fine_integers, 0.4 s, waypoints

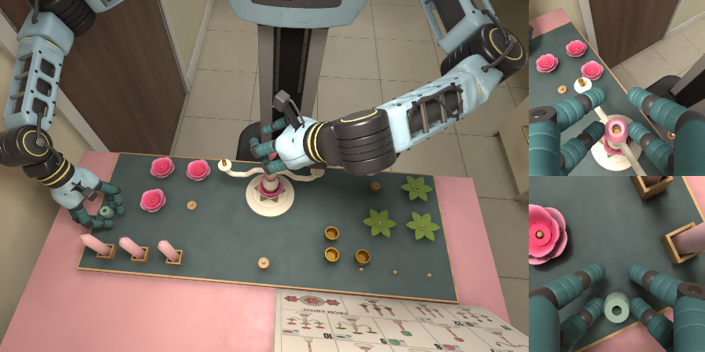R 547 -379 39, 16 34 -93, 91 -42 0, 18, tips 19 -17 131, 19 17 131, -19 19 131, -19 -19 131. L 451 -34 215, -41 -59 -69, -82 57 0, 17, tips 19 17 131, 19 -17 131, -19 -19 132, -19 18 132. Base. Camera 783 -6 696, -48 -5 -87, -9 100 -1
54718,-37928,3923,-24448,-15543,-4746,1815,1859,-1747,13113,1857,1688,13088,-1857,1891,13137,-1857,-1918,13143,45120,-3393,21528,11023,-21143,4727,1700,1857,1655,13088,1857,-1665,13079,-1857,-1861,13166,-1857,1805,13170,0,0,0

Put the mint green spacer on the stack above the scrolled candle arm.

54665,-37898,6276,-24470,-15553,-4773,1850,1859,-1745,13118,1857,1745,13106,-1857,1601,13045,-1857,-1485,13076,45119,-3401,21534,11137,-21198,4703,1741,1857,1677,13095,1857,-1703,13090,-1857,-1261,12966,-1857,1205,12970,-39,8,1
